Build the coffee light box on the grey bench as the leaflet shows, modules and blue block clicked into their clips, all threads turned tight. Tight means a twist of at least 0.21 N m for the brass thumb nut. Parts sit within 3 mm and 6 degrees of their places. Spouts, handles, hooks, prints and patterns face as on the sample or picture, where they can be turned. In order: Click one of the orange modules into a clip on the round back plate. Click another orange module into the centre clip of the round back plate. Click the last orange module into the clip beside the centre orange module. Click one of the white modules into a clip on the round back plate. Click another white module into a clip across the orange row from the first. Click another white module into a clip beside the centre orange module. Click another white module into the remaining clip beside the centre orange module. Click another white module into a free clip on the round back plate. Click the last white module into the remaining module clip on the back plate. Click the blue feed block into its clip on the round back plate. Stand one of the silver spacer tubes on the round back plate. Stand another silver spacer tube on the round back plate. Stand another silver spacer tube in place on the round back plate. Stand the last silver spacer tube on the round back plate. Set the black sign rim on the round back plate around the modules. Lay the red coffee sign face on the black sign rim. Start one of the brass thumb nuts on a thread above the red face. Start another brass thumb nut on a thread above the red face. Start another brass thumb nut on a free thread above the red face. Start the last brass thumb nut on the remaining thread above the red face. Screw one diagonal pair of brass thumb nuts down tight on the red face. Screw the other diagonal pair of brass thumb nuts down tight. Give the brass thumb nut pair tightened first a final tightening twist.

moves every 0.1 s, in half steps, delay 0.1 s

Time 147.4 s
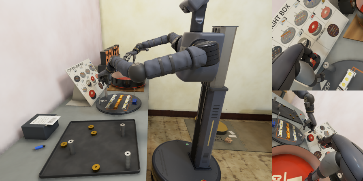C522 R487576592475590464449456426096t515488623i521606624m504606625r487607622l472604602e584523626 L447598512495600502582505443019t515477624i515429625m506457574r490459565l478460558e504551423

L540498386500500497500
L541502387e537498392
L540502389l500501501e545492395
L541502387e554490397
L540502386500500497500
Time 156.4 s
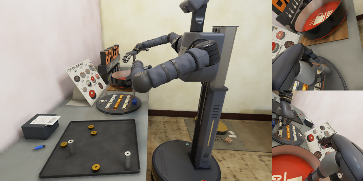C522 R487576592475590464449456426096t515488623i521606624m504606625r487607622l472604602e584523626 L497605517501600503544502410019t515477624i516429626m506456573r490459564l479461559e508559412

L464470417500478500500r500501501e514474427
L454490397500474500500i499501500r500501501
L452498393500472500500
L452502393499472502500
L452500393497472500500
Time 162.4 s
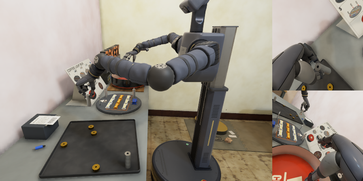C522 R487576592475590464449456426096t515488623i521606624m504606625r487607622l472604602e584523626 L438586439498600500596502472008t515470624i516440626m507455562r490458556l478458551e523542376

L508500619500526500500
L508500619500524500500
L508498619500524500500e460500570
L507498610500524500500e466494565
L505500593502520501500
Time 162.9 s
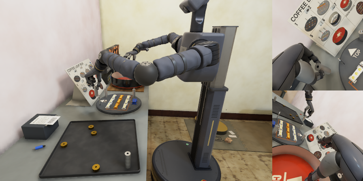C522 R487576592475590464449456426096t515488623i521606624m504606625r487607622l472604602e584523626 L440586472498600500587502450008t515470624i516440626m507455562r490457556l478458551e511544393

L504508559502512501500
L503520525
L500520503
hold
hold
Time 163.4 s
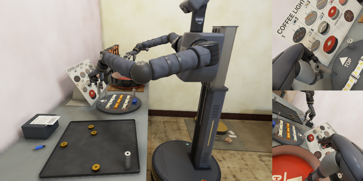C522 R487576592475590464449456426096t515488623i521606624m504606625r487607622l472604602e584523626 L440589483498600501583502444008t515470624i516440626m507455562r490457556l478458551e507545403

hold
Lt503488497
L503504500
L503508500502502501500
L501512498
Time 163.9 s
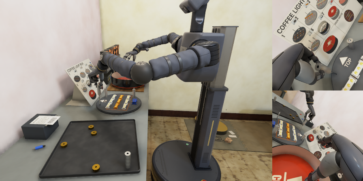C522 R487576592475590464449456426096t515488623i521606624m504606625r487607622l472604602e584523626 L440590483498600501582503443008t516470624i516439626m507455562r490457556l478458551e508546402

L500514500
L500528500
L500546500
L498558499t500489497
L498564499
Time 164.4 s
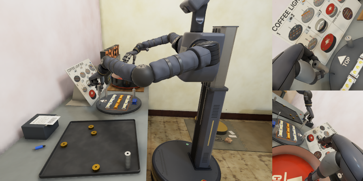C522 R488576592475590464449456426096t515488623i521606624m504606625r487607622l472604602e584523626 L440596483497600502582504443008t518470624i516439626m507455562r490457556l478458551e508549402

L500554500
L504548498e505518504
L503542500e503512502
L502534501t500492498i501508497
Lt500497499i500503499
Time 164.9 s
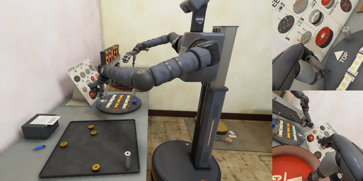C522 R487576591475590464449456426096t515488623i521606624m504606625r487607622l472604602e584523626 L440608482497600502582504443008t517470624i516440626m507455562r490457556l478458551e510554403

Lt500501500i500499500
L503500505499500502500t500504501i500496501
Lt500505500i500495500
Lt500505500i499495500
Lt499505500i499492500m500502504r500502504l500501504
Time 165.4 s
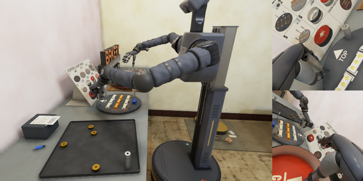C522 R487576591475590464449456426096t515488623i521606624m504606625r487607622l472604602e584523626 L440610482497600502582504443012t517472624i516437625m507455562r490457556l478458551e510555403

Lm500502509l500501503
Lt499502500r500502507l501502506
L503498505t499501500m500499512r500500504l500501503
L503488505m500499510r500500504l500500503
L505472504m499498509l500500502
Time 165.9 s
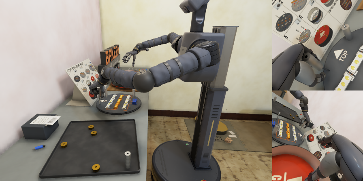C522 R487576591475590464449456426096t515488623i521606624m504606625r487607622l472604602e584523626 L440609482497600502582504443018t516477624i515429626m507457573r490459563l478461557e510555403

L509448492t499500500m499498506r500500502l501501502
L516430470l501500501
L531450432m500500498r500501501l501500501
L541480400m500501495r500501501e545484408
L547498386m500501495e558486401
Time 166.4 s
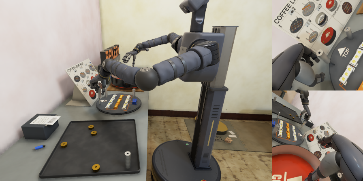C522 R487576592475590463449456426096t515488623i521606624m504606625r487607622l472604602e584523626 L445597472496600502582504443020t515477624i515429626m506455579r490459565l479461559e512550394

L547500386
L550500389500500497500
L549498391
L547500389
L547502386
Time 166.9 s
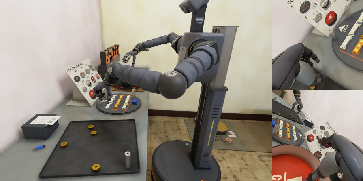C522 R487576592475590463449456426096t515488623i521606624m504606625r487607622l472604602e584523626 L459597441497600502582503443019t515477624i515430626m506456575r490460566l479461559e532547369

L548500388
L549500391
L547500389
L547500389
L547500389500500497500
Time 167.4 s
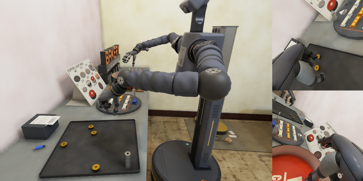C522 R487576592475590464449456426096t515488623i521606624m504606625r487607622l472604602e584523626 L472597410497600502582503443019t515477624i515430626m506456575r490460566l479461559e557541353

L546500388
L547502389498502499500
L547500389
L547500389
L546504391
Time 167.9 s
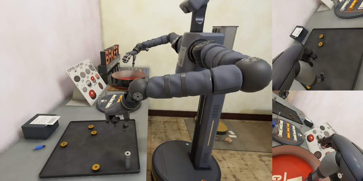C522 R487576592475590464449456426096t515488623i521606624m504606625r487607622l472604602e584523626 L486597379498600501582502443019t515477624i515430626m506456575r490460566l479461559e579532349

L542520406
L531534425
L518536455498500499500
L505530484
L501518498
